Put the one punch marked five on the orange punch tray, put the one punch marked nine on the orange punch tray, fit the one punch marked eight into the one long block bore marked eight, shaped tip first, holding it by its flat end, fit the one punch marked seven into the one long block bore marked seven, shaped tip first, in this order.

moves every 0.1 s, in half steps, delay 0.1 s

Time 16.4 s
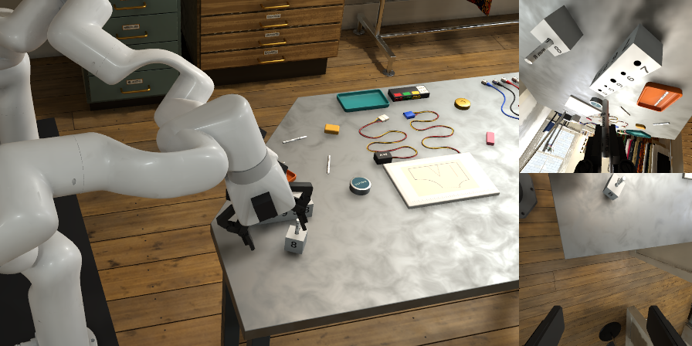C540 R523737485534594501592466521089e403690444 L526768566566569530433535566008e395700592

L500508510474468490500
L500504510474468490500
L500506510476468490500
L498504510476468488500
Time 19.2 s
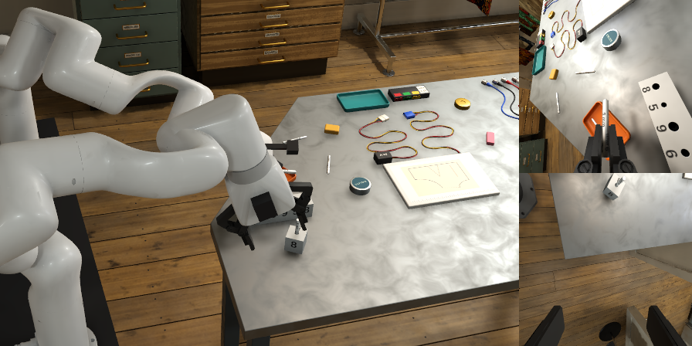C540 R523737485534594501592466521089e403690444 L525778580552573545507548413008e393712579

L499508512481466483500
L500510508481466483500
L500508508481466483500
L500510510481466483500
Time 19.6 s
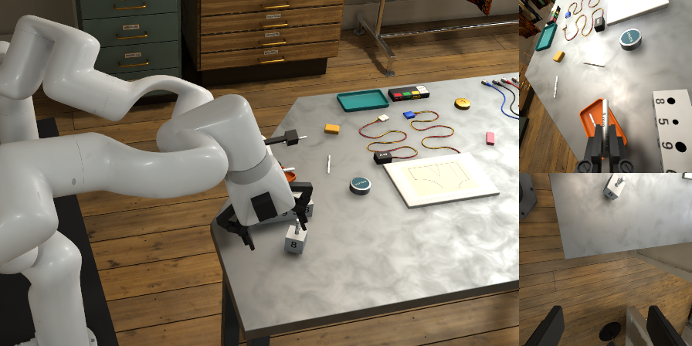C540 R523737485534594501592466521089e403690444 L525780582549573547533534412008e393716577

L497512512481466483500
L498512510482466481500
L500512510484466482500
L500512510484468482500
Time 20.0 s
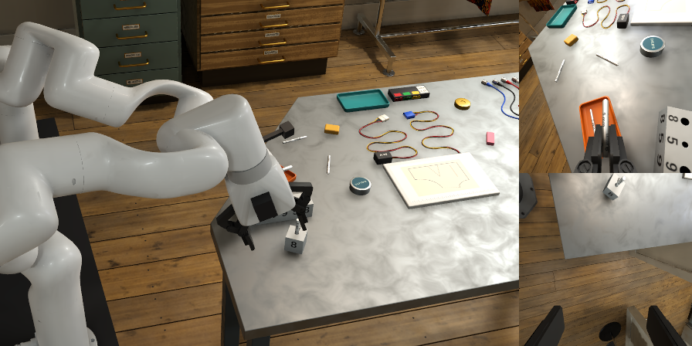C540 R523737485534594501592466521089e403690444 L525782584547574548556518419008e394719575

L500514510483470484500
L500512508487474487500
L499512504490480491500
L499510504493488494500
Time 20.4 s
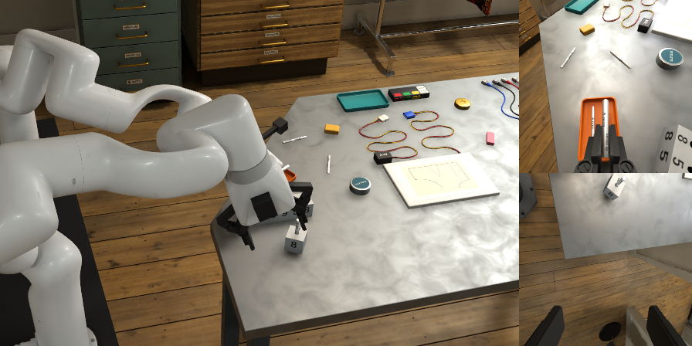C540 R523737485534594501592466521089e403690444 L525785586544574550573502432008e394723573

hold
L500504502
hold
hold
hold
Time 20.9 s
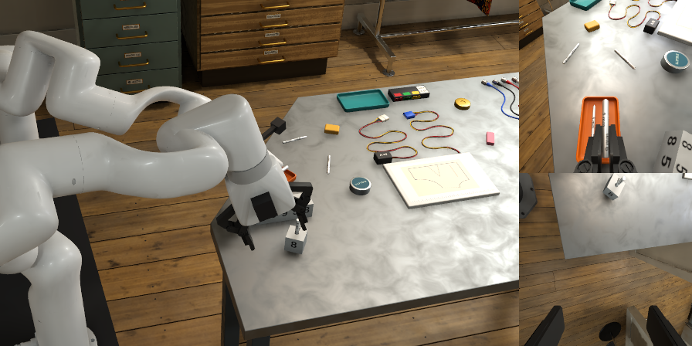C540 R523737485534594501592466521089e403690444 L525786586544574550575500433008e394723573

L500510500500498500500
L498518501
L498526501
L498522501
L500522498
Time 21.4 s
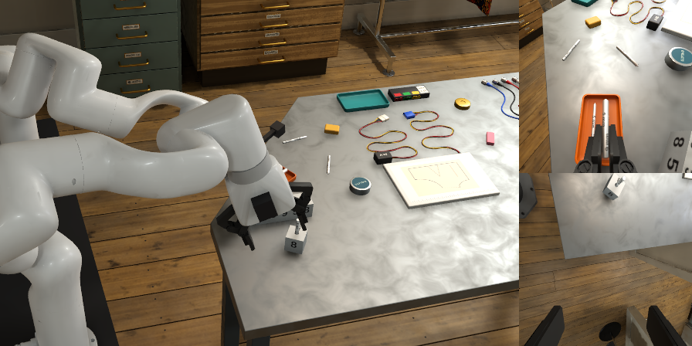C540 R523737485534594501592466521089e403690444 L524789587544574550575500434008e395724573

L500520502
hold
L500502500500500500510
L500500498500500500506
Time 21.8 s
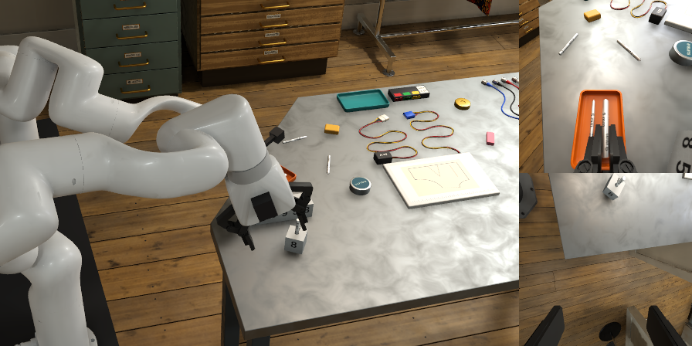C540 R523737485534594501592466521089e403690444 L524793587544574550575500434008e395725573

hold
hold
hold
hold
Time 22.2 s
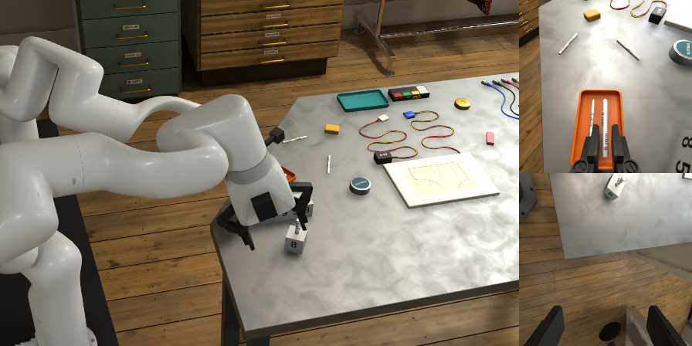C540 R523737485534594501592466521089e403690444 L524793586544574550575500434014e395726573

R502506509501498502497 L500490500
R506512520503498505478 L500478500
R511524542506496510500 L500460500
R517532559509494514473 L495452503498500500500
R520546579512490519500 L477442517494502501500
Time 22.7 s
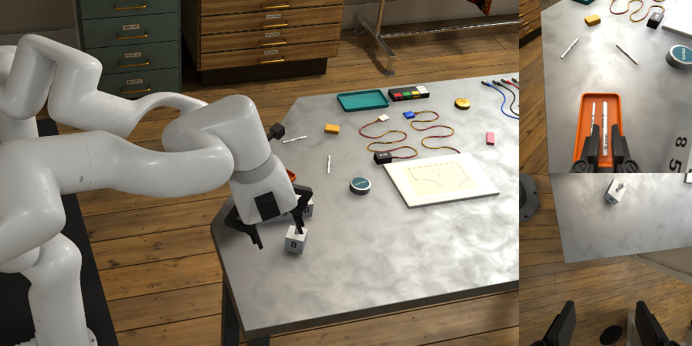C540 R524739489531595504592469522067e406688445 L524789587544574550575500434014e395724573

R524552590514490520474e575474538 L456438539489504504500e453434516
R525556596515490522500 L437436557486504507500
R527556597517490523481 L429438559484506507500
R527558597517490523500 L421440564482506506500
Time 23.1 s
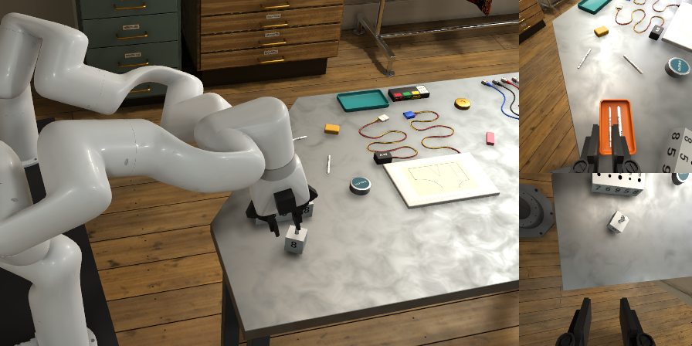C540 R528749506517598514595480526033e421683453 L517777593544578544573497432014e386712576

R525560594516490520500 L421442566482506508500
R525560592516490520500 L421442564482506508500
R526554590516490518500e540510707 L423440566482506508500
R526550582515492516500 L421442566482506508500
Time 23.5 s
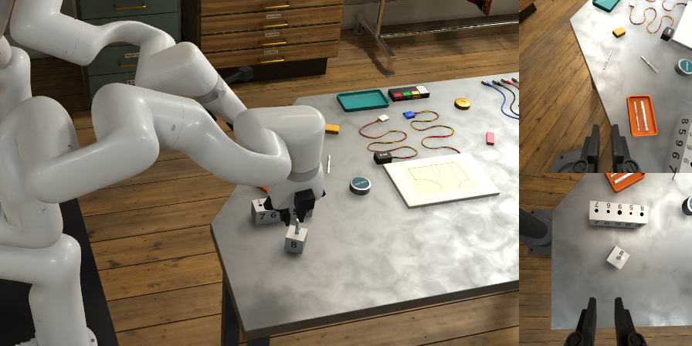C540 R533761524499597524595493531021e434678477 L502765605543585532570491429014e372694589

R523552569513492513500 L422442570484504508500
R515544541510496511500 L421444564484506508500
R507530524507498506500 L421440566481506510500
R502516511 L420440568481506510500
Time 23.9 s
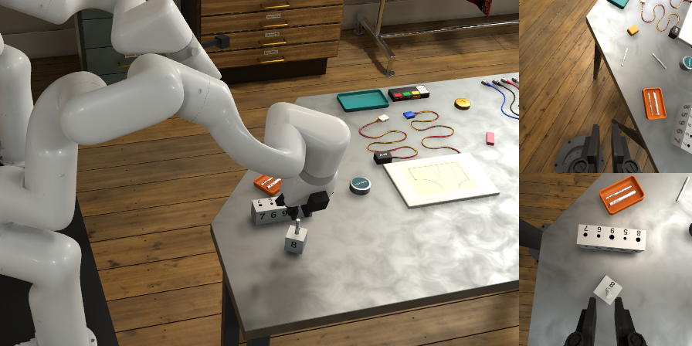C540 R537770538489594531594500535021e441685506 L486753618541589519567485427014e356685601

L423438564482506508500e444514495
L429444557484504508500e459520482
L439448549486504507500e474518478
L457462535488504505500e488514481
